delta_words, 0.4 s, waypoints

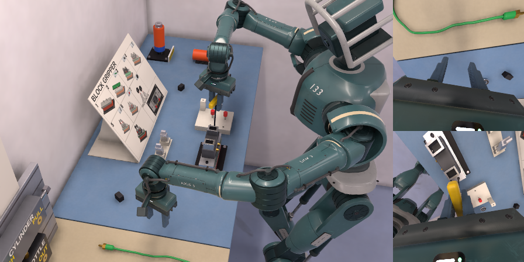R 80 951 1171, 0 100 1, -87 0 49, 15. L -95 1070 795, 1 100 0, -84 1 55, 46. Base. Camera 1161, 1 67 74, 100 -2 0

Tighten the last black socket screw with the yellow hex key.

R left 1 up 6 away 4 cw 5 close 15 L right 0 B500500500
